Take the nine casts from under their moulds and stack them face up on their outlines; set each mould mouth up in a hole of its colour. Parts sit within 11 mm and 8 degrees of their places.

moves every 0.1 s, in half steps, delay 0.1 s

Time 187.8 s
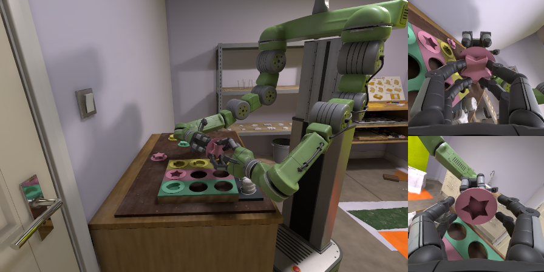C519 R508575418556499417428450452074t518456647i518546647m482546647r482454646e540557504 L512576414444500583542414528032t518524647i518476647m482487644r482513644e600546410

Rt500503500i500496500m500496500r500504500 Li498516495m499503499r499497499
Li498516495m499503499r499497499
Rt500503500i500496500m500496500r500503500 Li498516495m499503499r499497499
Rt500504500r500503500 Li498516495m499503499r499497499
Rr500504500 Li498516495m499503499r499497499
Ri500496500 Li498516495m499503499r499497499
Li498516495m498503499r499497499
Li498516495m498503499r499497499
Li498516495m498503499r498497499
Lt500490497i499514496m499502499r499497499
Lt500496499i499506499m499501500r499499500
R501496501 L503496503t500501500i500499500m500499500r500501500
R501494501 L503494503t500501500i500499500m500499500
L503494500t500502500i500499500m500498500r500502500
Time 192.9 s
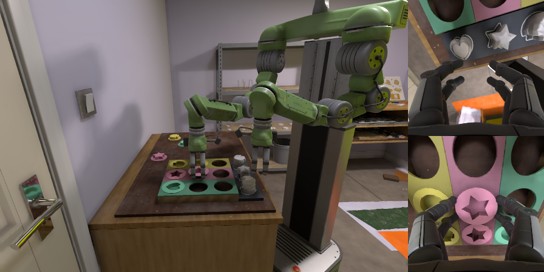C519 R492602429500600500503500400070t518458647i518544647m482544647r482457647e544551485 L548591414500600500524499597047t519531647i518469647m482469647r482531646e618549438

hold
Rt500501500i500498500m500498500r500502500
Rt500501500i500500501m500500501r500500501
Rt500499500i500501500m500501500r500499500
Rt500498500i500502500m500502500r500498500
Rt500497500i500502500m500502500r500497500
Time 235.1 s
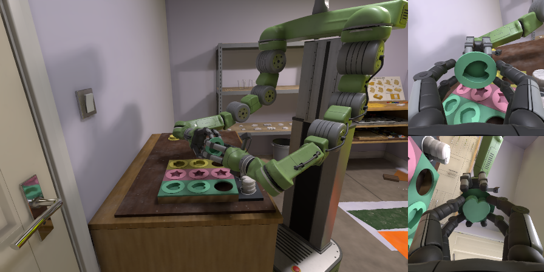C519 R506574421556500417528406519039t519473646i518528647m482529646r482472646e540561506 L509574416443501582576537553071t518542647i518455647m482456646r482542647e603562414

R469512561508504509500t500497500i500503500m500502500r500498500 L516506479493504496500
R462522584514508515500t500491500i500508500m500508500r500492500 L515514481487506491500
R461526594518510522500t500487500i500513500m500513500r500487500 L511518488479506487500
R463530598521510524500 L509520492474508484500
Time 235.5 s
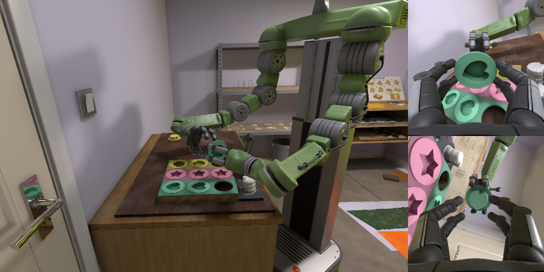C519 R499579437550513415539408509055t519464646i518535647m482536647r482465647e541562513 L511577412446512583580537547071t518542647i518455647m482456646r482542647e602560412

R464530597523510523500 L508522494471510482500
R463532596524510524500 L505524494468510482500
R463530596525510523500 L504526496468510482500
R463530596527510524500 L504522496468512482500
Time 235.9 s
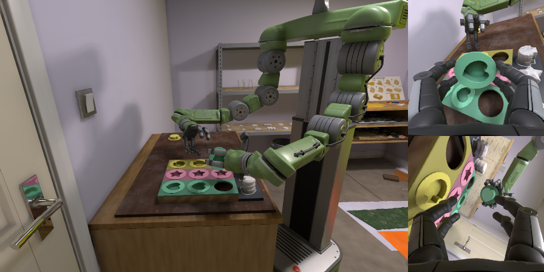C519 R491586457540535415554416491067t519458646i518542647m482542646r482458646e542562521 L512583410455536582588535533071t518542647i518455647m482456646r482542647e599557410

R464528597528508522500 L504522496466512483500
R464526597528508520500 L503520497466510483500
R464524597528508520500 L504520498465510485500
R463524596530508521500 L504518498467510486500
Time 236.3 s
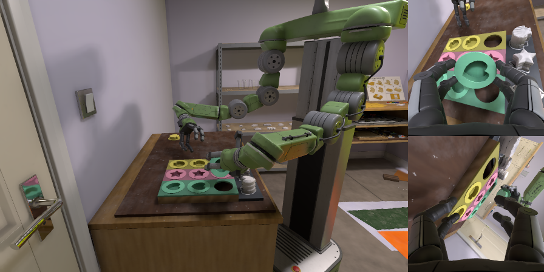C519 R482593477528556422564428472068t519458646i518542647m482542646r482458646e542561527 L513589409467560573594530518071t518542647i518455647m482456646r482542647e595553411

R462522597531506520500 L504516498467510486500
R462520597531506517500 L504512498467510486500
R462518597532506515500 L503510500465512488500
R463514596532506515500 L503510500465512488500
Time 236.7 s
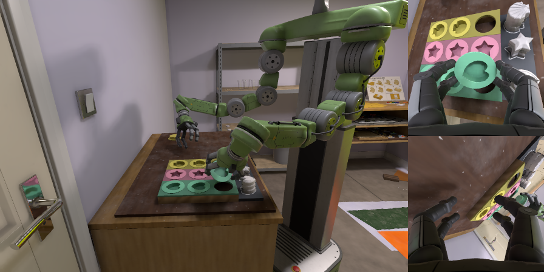C519 R474598498516574435570444455068t519458646i518542647m482542646r482458646e540560531 L514593409478578559597524504071t518542647i518455647m482456646r482542647e592551414

R462510597533506514500 L503508500465510488500
R462508597533506514500 L504504498464510489500
R462504597535506512500 L504500498465512491500
R462502597536506511500 L506498500465512491500
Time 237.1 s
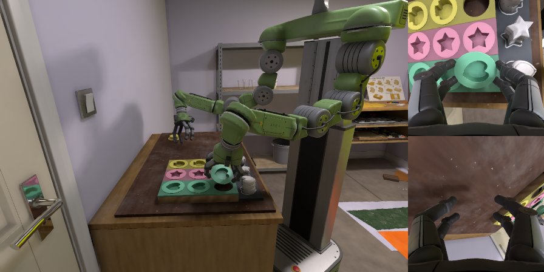C519 R465601519507588453572463441068t519458646i518542647m482542646r482458646e536558535 L514594408489592538598516491071t518542647i518455647m482456646r482542647e589550419

R460498596535504509500 L504496501465510491500
R460494596536504508500 L504494501464510492500
R460490596537504506500 L504492498468510493500
R460486596536504505500 L506492500473508494500
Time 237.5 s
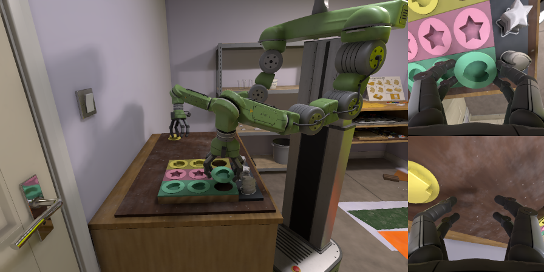C519 R456601540501597476571482432068t519458646i518542647m482542646r482458646e529556539 L515594407497599515598506481071t518542647i518455647m482456646r482542647e587550425

R463484593534504504500 L506494500476508494500
R466488583530504503500 L504500501481506497500
R473492567526502501500 L503508500486504498500
R484498539517502502500 L503510500
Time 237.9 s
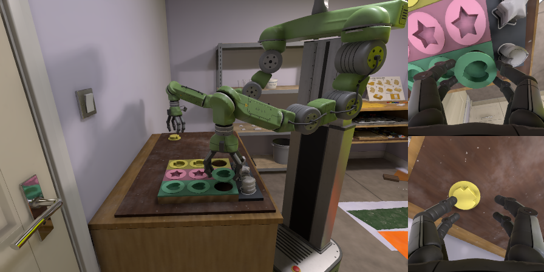C519 R449599559500600496570497428068t519458646i518542647m482542646r482458646e522552542 L515594407500600501597501476071t518542647i518455647m482456646r482542647e587552428

R494502513509500502500 L504508498
L504504498
R503498497
hold
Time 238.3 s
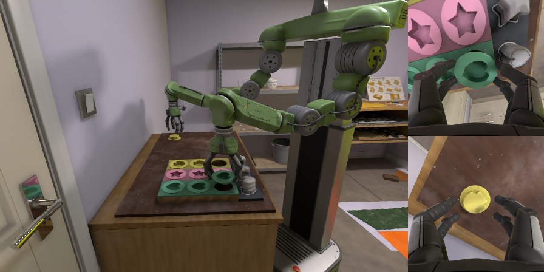C519 R448600561500600500570500428068t519458646i518542647m482542646r482458646e522552542 L515595407500600500597500476071t518542647i518455647m482456646r482542647e587553429

R503498500
R503500500 L503500500
R497514497 L503508500500498500500
R494528495501498499500 L503516500
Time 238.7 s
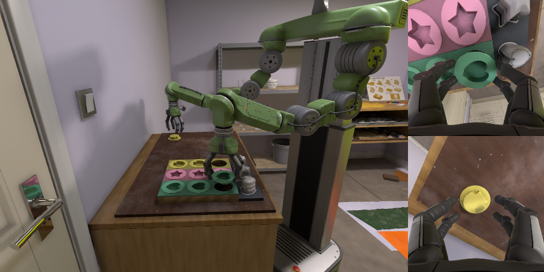C519 R448601561500600500570500428068t519458646i518542647m482542646r482458646e522552542 L515596407500600500597500476071t518542647i518455647m482456646r482542647e587553429

R494532492 L503520500500498500500
R497530495 L503520500500498500500
R500526497 L504516501
R503520500 L504512501
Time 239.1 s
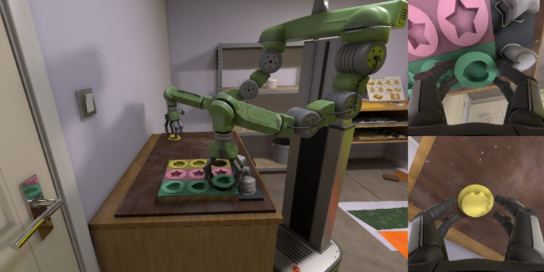C519 R446608560501600500570500429068t519458646i518542647m482542646r482458646e521553542 L515600407500600500597500478071t518542647i518455647m482456646r482542647e587555429

R504512498 L504508501
R504506498 L503504500
Re494508500
hold
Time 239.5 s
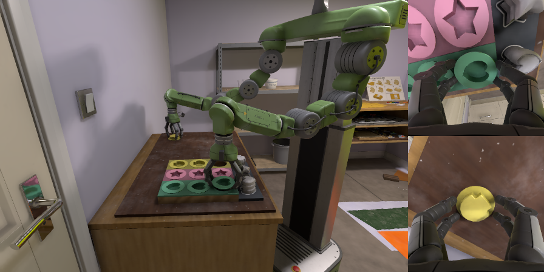C519 R446610560500600500570500429068t519458646i518542647m482542646r482458646e521554542 L515602407500600500597500478071t518542647i518455647m482456646r482542647e587556429

R503498500
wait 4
R504496498 L504498498
hold
hold
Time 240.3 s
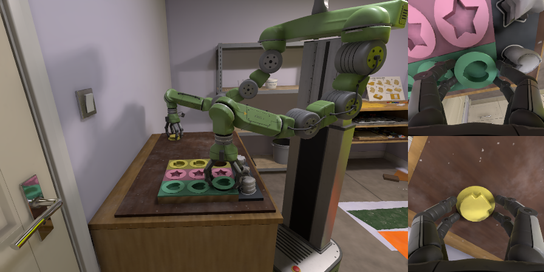C519 R446610560500600500570500429068t519458646i518542647m482542646r482458646e521554541 L515602407500600500597500478071t518542647i518455647m482456646r482542647e588556429

hold
Rt500506500i500495500m500494500r500506500 Lt500499500i500502500m500502500r500498500
Rt500511500i500489500m500489500r500511500 Lt500499500i500500501m500500501r500500501
Rt500512500i500488500m500488500r500512500 Lt500501500i500499500m500499500r500501500
Rt500501500i500498500m500498500r500502500 Lt500502500i500498500m500498500r500502500
Rt500504500i500493499m500493499r500507499 Lt500503500i500498500m500498500r500503500
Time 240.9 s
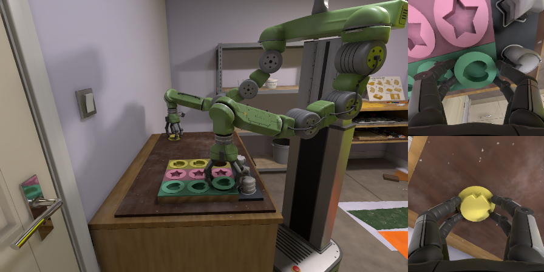C519 R446610560500600500570500429047t519469646i518532647m482533647r482468646e521554542 L515602407500600500597500478073t518543647i518454647m482454647r482543647e588556429

Rt500507499i500489498m500488498r500511498 Lt500503500i500497500m500497500r500503500
Rt500510498i500486497m500485497r500514497 Lt500505500i500497500m500497500r500505500
Ri500490497
R505480494497502500500i500491498 L503488500
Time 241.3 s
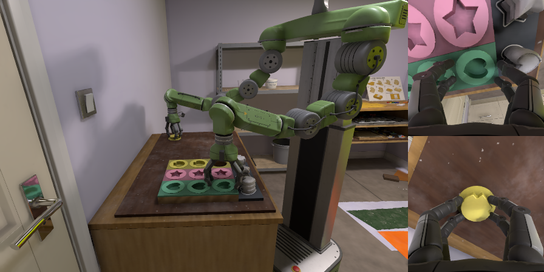C519 R446610560500600500570500429042t519470646i518528646m482531646r482470646e521554542 L515602407500600500597500478081t518548647i518451647m482452647r482547647e588556429

R511452485494506500500 L503468500e491492498
R519442464487516499500e507500495 L503458500504502501500
R534462431477530498500 L503460500513504504500
R544486408470542495500 L504474498523508504500
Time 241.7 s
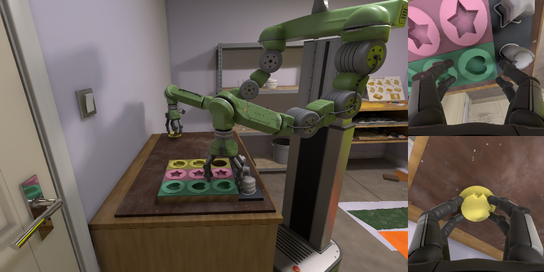C519 R449602554500600494564496423042t519470646i518528646m482531646r482470646e524556540 L515596407499600502597501477083t518549647i518451647m482451647r482549647e587553428

R548498398465546491500 L503484497530510505500
R548502395464544484500 L501494499535512509500
R549500394465544479500 L500496500536512514500
R548496395465544476500 L500496500536512516500
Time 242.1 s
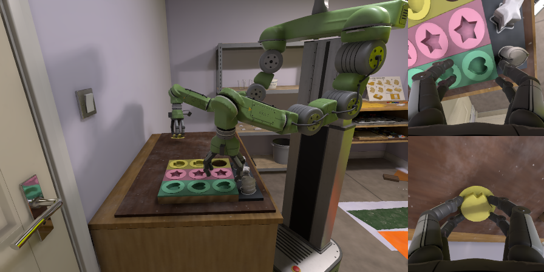C519 R458601533501596471536473411042t519470646i518528646m482531646r482470646e532558536 L515593407495597524595512471083t518549647i518451647m482451647r482549647e587550422

R549494397464542471500 L501494499535512518500
R549490397466540467500 L503492500532512521500
R548486395468538464500 L503490500531510522500
R547484397469536459500 L503490500532510524500
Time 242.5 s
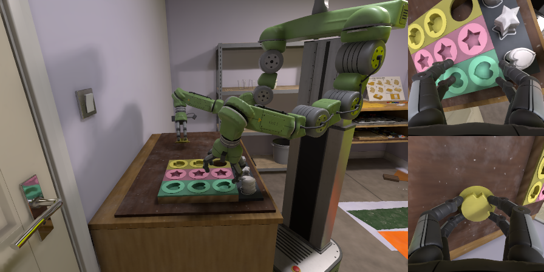C519 R467600511508586449501449414042t519470646i518528646m482531646r482470646e539558532 L514591408486587547589532468083t518549647i518451647m482451647r482549647e589551416

R547482397472534456500e515498481 L503490500531510525500
R547480397475530453500 L503488500530508527500
R547478397476528449500 L503486500528506528500
R547474397479526446500 L501482501529504531500
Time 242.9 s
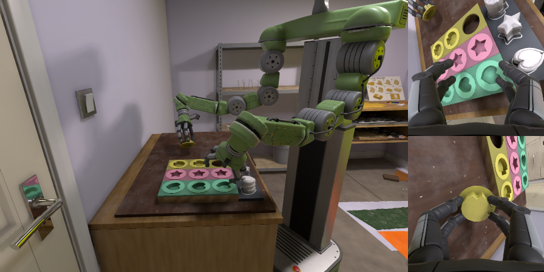C519 R476596489518571431465439428042t519470646i518528646m482531646r482470646e542557528 L514589409475571566579554472083t518549647i518451647m482451647r482549647e593553411

R547474397480522444500 L503484503526504531500
R545472398483520441500 L503482503524502533500
R545472398485518439500 L502482504524502533500
R545470398487514437500 L501480501523500534500
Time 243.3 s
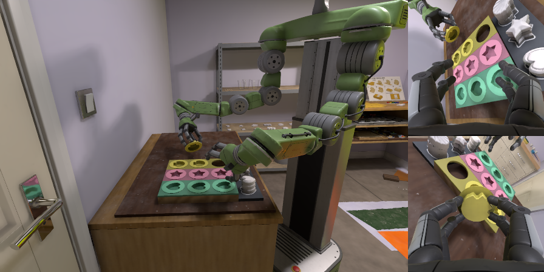C519 R486590468531551420432453444042t519470646i518528646m482531646r482470646e543554523 L513585409463550578564575482083t518549647i518451647m482451647r482549647e596556409

R545470398489510437500 L501480501523500534500
R545468398494508435500 L503480503520498534500
R545468398495504434500 L502480504519496536500
R544468400496502435500 L502480504518494534500
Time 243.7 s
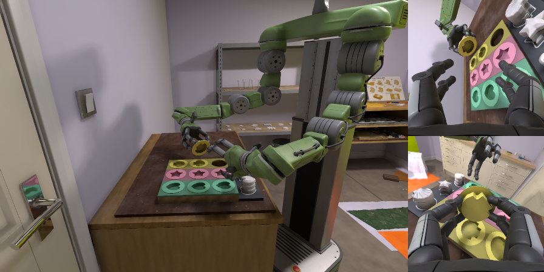C519 R495583446544529415414485451042t519470646i518528646m482531646r482470646e541552516 L513580410453527584544590495083t518549647i518451647m482451647r482549647e600561410

R544468403499498435500 L502482504517494532500
R540470410499496441500 L502484504514496529500
R534474423501494448500 L502486504511496526500
R524482446501496463500 L500488503508496518500
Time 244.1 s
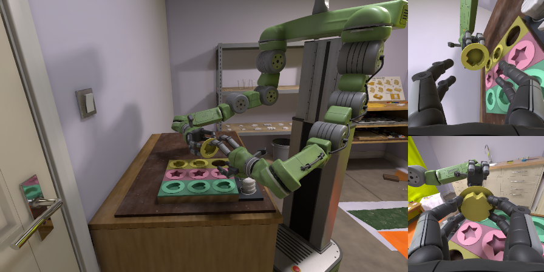C519 R503576427554507416417523449042t519470646i518528646m482531646r482470646e538550507 L512576410446506584523597507083t518549647i518451647m482451647r482549647e602564411

R514490472500498479500 L502494504505498510500
R508496491 L503496503503498505500
Re506540500
R503498503500500500500
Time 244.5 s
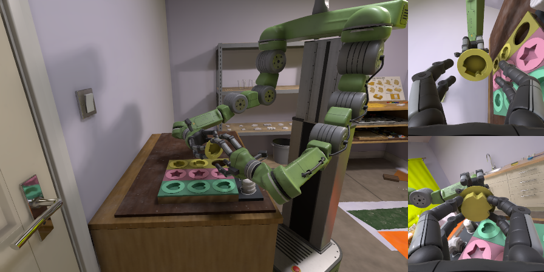C519 R506574421556500417422534448042t519470646i518528646m482531646r482470646e537549505 L512575410444499583515598511083t518549647i518451647m482451647r482549647e603565411

R501498501
hold
hold
hold
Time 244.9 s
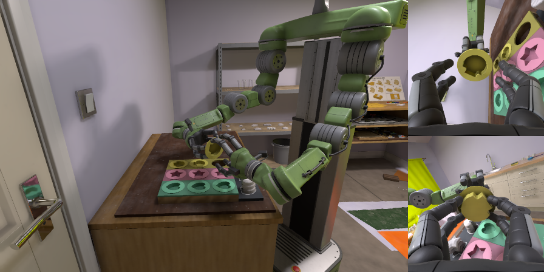C519 R505574421556500417422534448042t519470646i518528646m482531646r482470646e537549505 L512575410444499583515598511083t518549647i518451647m482451647r482549647e603565411

R502500504 L500498503
hold
hold
hold
L494498513
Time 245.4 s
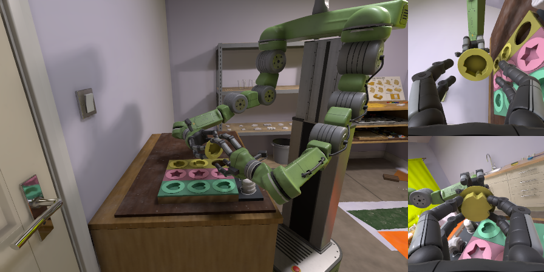C519 R505575421556500417422534448042t519470646i518528646m482531646r482470646e537549505 L512575411444499583515598511083t518549647i518451647m482451647r482549647e603565411

L487496523
L484496526
L487496521
L491496516
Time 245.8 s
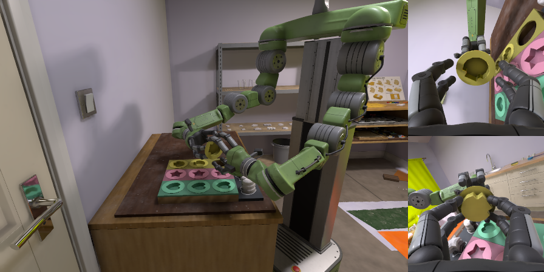C519 R505574421556500417422534448042t519470646i518528646m482531646r482470646e537549505 L509574415444499583515598511083t518549647i518451647m482451647r482549647e602565413

L496498510
hold
hold
L501498501
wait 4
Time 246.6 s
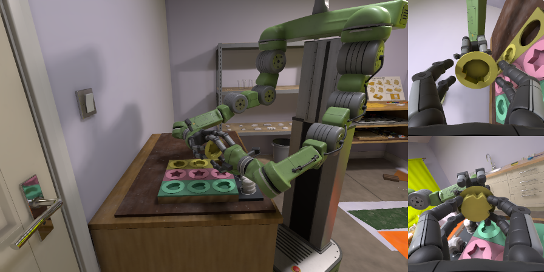C519 R505575421556500417422534448042t519470646i518528646m482531646r482470646e537549505 L508574416444499583515598511083t518549647i518451647m482451647r482549647e602565414

hold
hold
L504500501
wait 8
Lt500494500i500504500m500504500r500496500
hold
Li500504500
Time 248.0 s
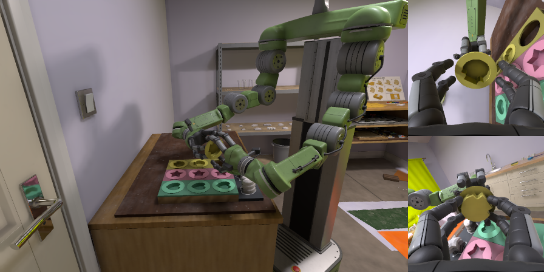C519 R505575421556500417422534448042t519470646i518528646m482531646r482470646e537549505 L508574416444499583515598511078t518546647i518452647m482453647r482547647e602565414

Lt500497500i500504500m500504500r500496500
Lm500504500r500496500
Li500503500
Lm500504500r500497500
Li500503500r500496500
Lt501498499i500504500
Lm500504500
Lt501497500
Ri501492498m501486497r501511498 Lt500495500
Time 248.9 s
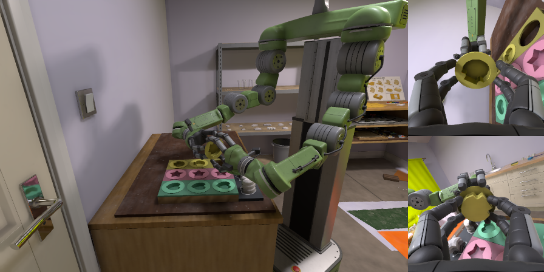C519 R505574421556500417422534448042t519470646i518528646m482531646r482470646e537549505 L508574416444499583515598511070t519542647i518457647m482457647r482543647e602565414

Rt499506499i501494499m501490498r501508499
Rt500502500i500498500m500496500r500503500
Rt500499500i500501500m500501500r500499500 L501496501
R501496501t500499500i500501500m500501500 L501494501
R500496506501500501500t500498500i500502500m500502500r500498500 L503496500500502497500t499498500r500498500
R489506528505500507500t500498500i500502500m500502500r500498500 L512506495494504492500t499497499
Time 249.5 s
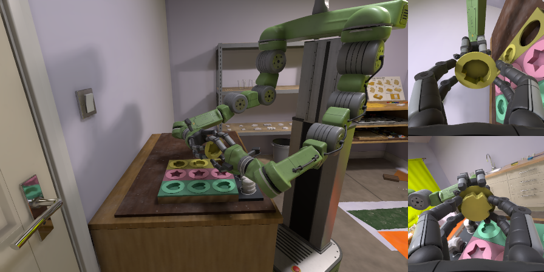C519 R505574421556500417422534448046t519468646i518530646m482533647r482468646e537549505 L508574416445500583516598511070t519543647i518457647m482457647r482543647e602565414

R477520552511500515500t500494500i500508500m500506500r500494500 L519516493488510484500r500497500
R471532568519500527500t500493500i500510500m500507500r500492500 L517526508479516473500t499496499m500503500
R473542575525498538500t500494500i500508500 L510532528470520465500t499494500
R475548579529496545500 L505536542461522463500
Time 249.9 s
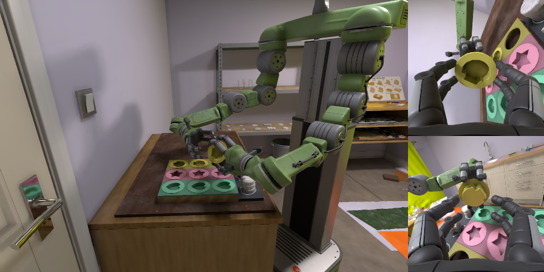C519 R500581434554520418417526451062t519461646i518539646m482539647r482462646e536549510 L511580418455521587533594495070t518542646i518457647m482456647r482543647e600562413

R476548581534496546500 L503534548457522461500
R478544579535494548500 L501532549454520464500
R477540576537492546500 L501532549453518466500
R477534576538488545500 L502528552450518469500
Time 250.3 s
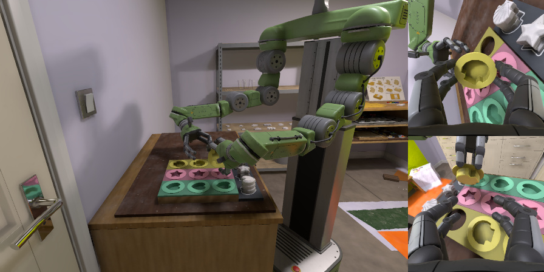C519 R494592451544556430413509452064t519460646i518540646m482540647r482460646e541549515 L512589427477557579553575461069t518542647i518456647m482456647r482543647e593558418

R477528576539486543500 L502524555447516472500
R479520575539486543500 L503518556445514478500
R480512576541484542500 L503514556444514482500
R482500575542482540500 L502504558441512488500
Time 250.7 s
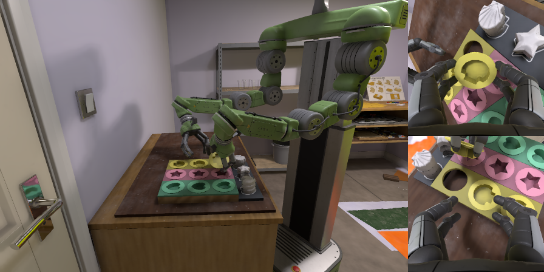C519 R489598468529583453417497444064t519460646i518540646m482540647r482460646e546550517 L513594438497585552557544431069t518542647i518456647m482456647r482543647e587554429

R480492573542482537500 L503498559441512491500
R480484571543482536500 L506492556445510496500
R481476566544482532500 L506490551449508500500
R485468559538484526500e507510493 L505496539459508504500e506492551
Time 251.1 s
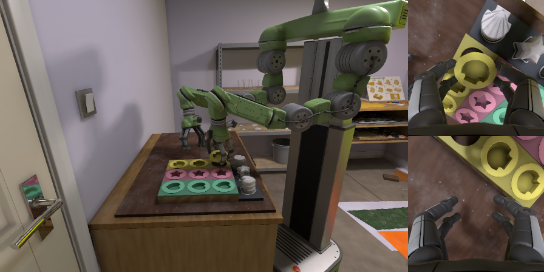C519 R483596484509598483426496433064t519460646i518540646m482540647r482460646e550550516 L513594449503599514553510416069t518542647i518456647m482456647r482543647e586553443

R487468547532486521500e505502494 L504504528471506506500
R494480527522490512500e504494496 L504510514
R499490510512496505500e501490496 L502510504496500502500
R500496503 L501504499
